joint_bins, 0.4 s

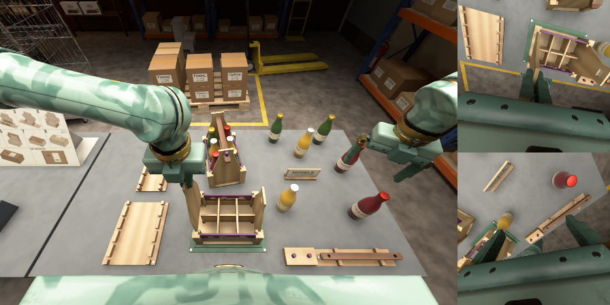R joints 112 78 -116 120 -120 98 -141, 360 -377 309, -1 0 -100, -48 -88 0, 110. L joints 103 33 -104 130 119 -93 124, 312 102 319, 1 0 -100, 0 -100 0, 5. Torso joints 461. Base. Head 0 52. Camera 107 0 692, 62 0 -78, 0 -100 0

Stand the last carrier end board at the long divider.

128 128 128 128 128 128 128 255 112 126 121 124 107 133 127 0 128 128 128 128 128 128
